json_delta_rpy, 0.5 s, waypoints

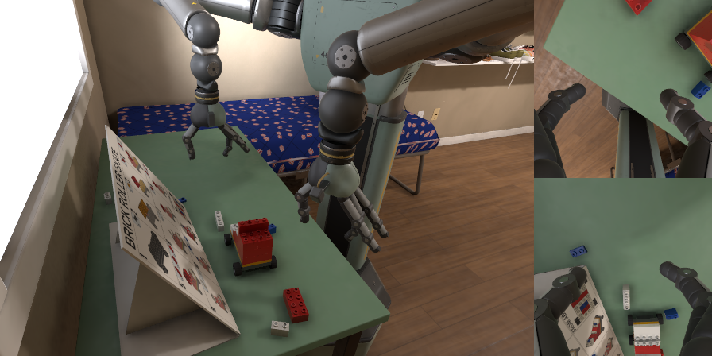R 383 -252 136, 1 -1 -100, -83 55 -1, 76, tips 0 -48 145, 23 103 129, 0 46 146, -23 102 129. L 455 160 142, -1 3 -100, 8 -100 -3, 77, tips 0 48 145, 23 -101 130, 0 -47 146, -23 -103 129. Base. Camera 927 355 530, -70 -51 -50, -62 79 5

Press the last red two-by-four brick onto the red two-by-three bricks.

{"right": {"position": {"x": -0.1, "y": 0.0, "z": 0.1}, "thumb": {"thumb_x": 0.0, "thumb_y": 0.0, "thumb_z": -0.1}, "index": {"index_x": 0.0, "index_y": -0.2, "index_z": 0.0}, "middle": {"middle_x": 0.0, "middle_y": -0.2, "middle_z": 0.0}, "ring": {"ring_x": 0.0, "ring_y": 0.1, "ring_z": -0.1}}, "left": {"position": {"x": 29.7, "y": -1.3, "z": -0.6}, "rotation": {"roll": 0.4, "pitch": 0.1, "yaw": -34.3}, "grip": 0.62, "thumb": {"thumb_x": 0.0, "thumb_y": -0.1, "thumb_z": -0.1}, "index": {"index_x": 0.0, "index_y": -2.0, "index_z": -1.2}, "middle": {"middle_x": 0.0, "middle_y": 0.3, "middle_z": 0.0}, "ring": {"ring_x": 0.0, "ring_y": -0.2, "ring_z": 0.4}}}
